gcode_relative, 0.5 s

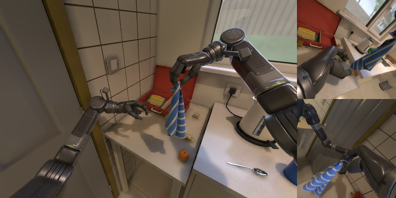R 518 20 1248, -16 39 -91, -33 85 42, 0, tips 16 44 122, 24 56 125, 5 53 124, -10 43 56, -22 42 51. L 534 161 1062, -32 -89 -32, -94 34 -1, 34, tips 15 -23 124, 23 -71 125, 6 -71 125, -10 -40 66, -22 -39 59. Base. Head 14 30. Camera 92 24 1437, 83 21 -52, 24 -97 0

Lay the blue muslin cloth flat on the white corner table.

T1 G91 G1 X0.3 Y-0.2 Z-0.1
T2 G91 G1 X3.9 Y-32.0 Z9.5 A-5.9 B7.9 C-8.5 S31.2
T2 M100 (thumb) 0.4 1.3 -0.4
T2 M100 (index) 0.0 1.2 0.0
T2 M100 (middle) 0.0 1.2 0.0
T2 M100 (ring) 0.1 0.0 1.4
T2 M100 (little) 0.8 0.0 -0.1
